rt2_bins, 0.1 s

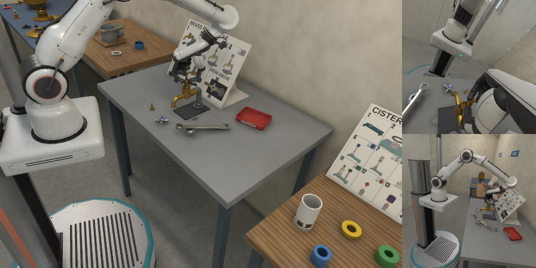R 538 149 983, -5 -1 -100, -96 29 5, 5, tips 24 44 154, 26 80 157, 9 61 105, -14 57 94, -30 55 84. Base. Camera 223 -875 1570, 28 73 -62, 94 -33 4

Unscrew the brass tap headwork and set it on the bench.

0 128 128 128 128 128 129 254 128 130 127 128 126 127 128 128 126 128 128 126 128 128 128 128 128 128
